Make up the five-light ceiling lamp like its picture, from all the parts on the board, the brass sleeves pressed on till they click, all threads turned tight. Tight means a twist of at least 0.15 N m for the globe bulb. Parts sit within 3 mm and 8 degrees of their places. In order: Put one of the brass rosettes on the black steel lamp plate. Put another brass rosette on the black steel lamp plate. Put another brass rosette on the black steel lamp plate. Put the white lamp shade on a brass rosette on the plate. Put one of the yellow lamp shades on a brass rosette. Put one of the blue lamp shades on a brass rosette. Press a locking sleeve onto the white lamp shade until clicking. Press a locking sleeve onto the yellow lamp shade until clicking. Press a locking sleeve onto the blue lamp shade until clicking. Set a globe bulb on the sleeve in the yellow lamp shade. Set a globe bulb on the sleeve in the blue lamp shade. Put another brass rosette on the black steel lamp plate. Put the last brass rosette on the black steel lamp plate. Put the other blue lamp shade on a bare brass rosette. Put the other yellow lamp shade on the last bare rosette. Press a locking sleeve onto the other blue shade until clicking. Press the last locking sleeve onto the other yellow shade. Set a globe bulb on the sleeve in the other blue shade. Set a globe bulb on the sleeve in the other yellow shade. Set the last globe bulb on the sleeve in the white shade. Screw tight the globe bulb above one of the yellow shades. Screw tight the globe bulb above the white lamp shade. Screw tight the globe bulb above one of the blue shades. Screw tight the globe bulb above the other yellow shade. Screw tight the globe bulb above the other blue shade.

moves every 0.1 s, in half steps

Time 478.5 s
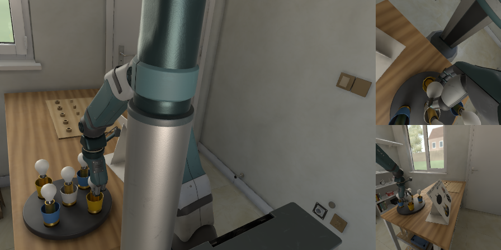C527 R446657444468579552541561432044t515517624i521576625m504576625e492540384

Rt500504500i500495500m500496500
Rt500499500i499500500m500496500
Rt500501500i500499500m500501500
Rt501506499i500496499m500500499
Rt501512498i500493499m500498499
Rt501514497i500491498m500496499
R500500500500508500500t501513498
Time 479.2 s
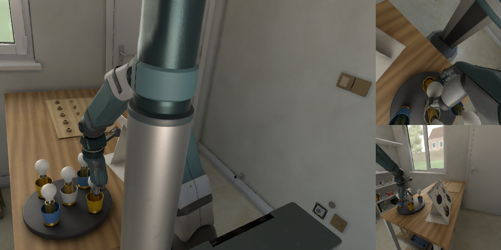C527 R446657444468579552541561432040t515519624i521574625m504573625e492540384

R498500500500520500500i500491498m500496499
R496500498500542500500
R492502498500570500500
R490502497500592500500t502513498
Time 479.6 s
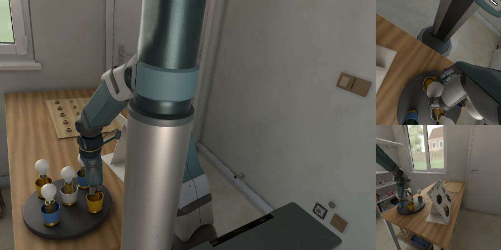C527 R446657444486580559518560422039t514519624i522573625m504573624e490541384

R488502499500604500500
R488502501500610500500
R488502505500612500500
R490502507500614500500
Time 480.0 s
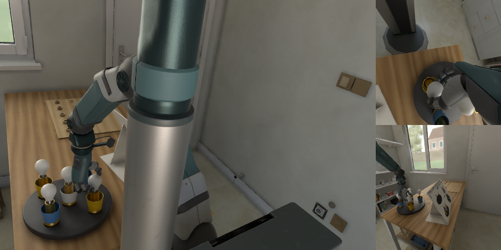C527 R445657443532580551457560432038t514519624i522573625m504573624e486544387

R491500510502614500500
R493502512502612500500
R495502512502612500500
R499502512500614500500
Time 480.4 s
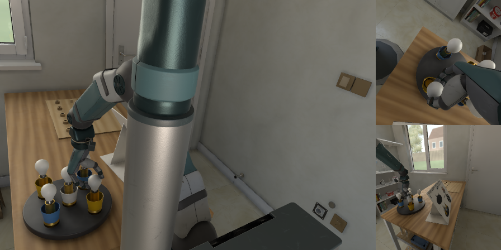C527 R445657444559580510421560487038t514519624i522573625m504573624e484548392

R501502514500614500500
R503502512502612500500
R507502510502612500500
R509502511500612500500t503513498i499492499
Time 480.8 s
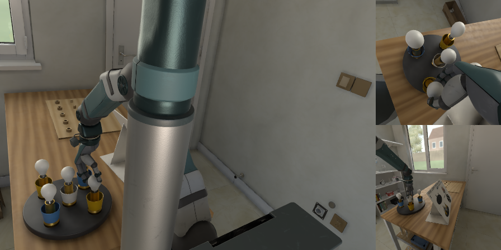C527 R445658445547580463438560550038t514519624i522573625m504572624e486549395

R510502509500612500500
R512502505502612500500
R514502503502614500500
R514502501500614500500
